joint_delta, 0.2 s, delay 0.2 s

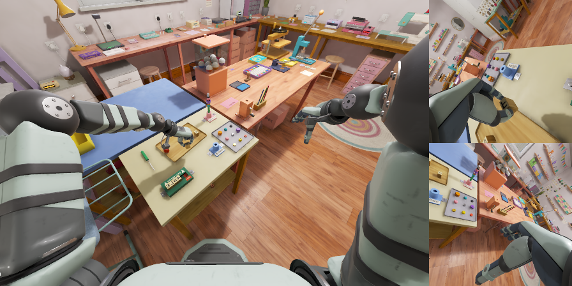R joints 159 -16 -42 118 -44 -12 -3, 478 -294 270, 0 0 -100, 100 0 0, 81, tips 13 -10 103, 18 89 104, 3 90 105, -11 90 102. L joints 124 18 16 89 -11 -21 -67, 571 132 83, 4 3 -100, -46 89 0, 10, tips 13 -24 104, 13 -55 105, 6 -38 53, -9 -36 47. Torso joints 688. Camera 132 0 617, 64 0 -77, 0 -100 0

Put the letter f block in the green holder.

L514492464515438404367490t501489497i501511497m500500500r500500501
